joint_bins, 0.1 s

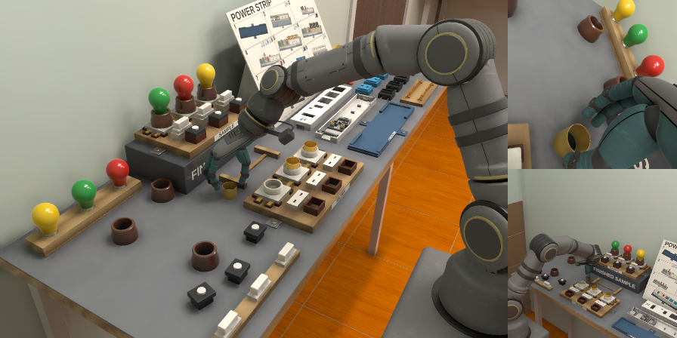R joints 32 28 26 94 28 41 -74, 548 -1 36, 0 0 -100, 71 70 0, 38, tips 12 14 105, 20 65 105, 5 65 105. Torso joints 410. Base. Camera 92 645 578, 44 -71 -54, -85 -52 0

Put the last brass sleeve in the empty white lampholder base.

128 129 128 128 128 127 127 89 128 128 128 128 128 128 128 128 128 128 128 128 128
